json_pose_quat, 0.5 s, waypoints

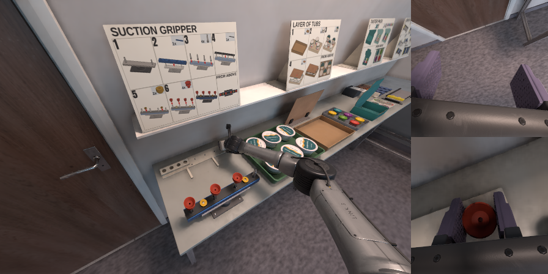R 750 -383 33, 74 -9 -67, -12 -99 0, 37. L 294 457 370, 62 -4 -79, -34 -91 -22, 94. Base. Head -24 42. Camera 237 -34 636, 68 -30 -67, -41 -91 0
{"right": {"position": [0.750, -0.383, 0.033], "rotation": [0.027, 0.912, -0.056, 0.405], "gripper": 0.037}, "left": {"position": [0.294, 0.457, 0.370], "rotation": [0.048, -0.923, 0.201, -0.324], "gripper": 0.094}, "base": [0.000, 0.000, 0.000], "head": [-0.418, 0.729]}

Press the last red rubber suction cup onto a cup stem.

{"right": {"position": [0.716, -0.383, 0.076], "rotation": [0.028, 0.912, -0.060, 0.405], "gripper": 0.026}, "head": [-0.416, 0.730]}
